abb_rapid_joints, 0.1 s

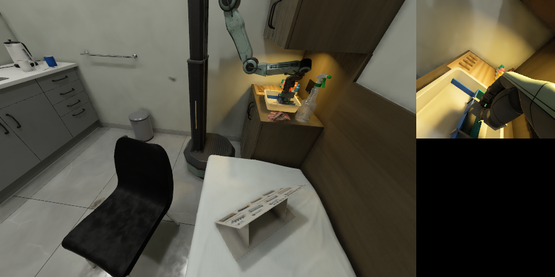R joints 13 24 79 42 -107 -89, 594 16 928, 0 6 -100, 4 100 6, 0, tips 19 45 148, 30 63 150, 8 62 150, -14 52 67. Torso joints 752. Base. Camera 164 -1278 1375, -11 78 -62, 99 17 3
MoveAbsJ [12.8,24.2,78.6,41.7,-106.6,-89.1], vmax, fine, tool0;
g_MoveTo 0.0;
Set_thumb [19.1,44.9,148.1];
Set_index [30.4,62.8,150.0];
Set_middle [7.8,62.4,149.6];
Set_ring [-13.6,51.8,67.1];
Set_torso [751.6];
Set_base [0.0,0.0,0.0];

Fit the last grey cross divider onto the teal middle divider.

Set_thumb [20.3,64.0,142.0];
Set_index [28.0,52.6,146.0];
Set_middle [7.1,53.8,145.4];
Set_ring [-13.6,51.9,67.0];
